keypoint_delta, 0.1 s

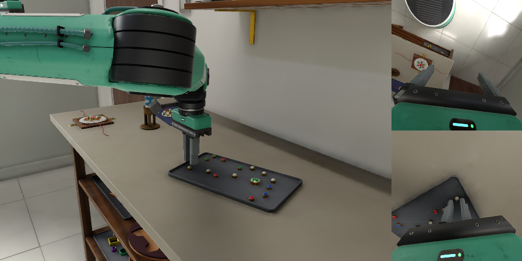R -13 338 784, 0 100 -1, -55 0 83, 17. L -663 62 1259, 0 100 0, -74 0 67, 110. Base. Camera 1174, 0 32 95, 100 0 0

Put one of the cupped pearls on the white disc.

R500503500 L500500500 B500500500
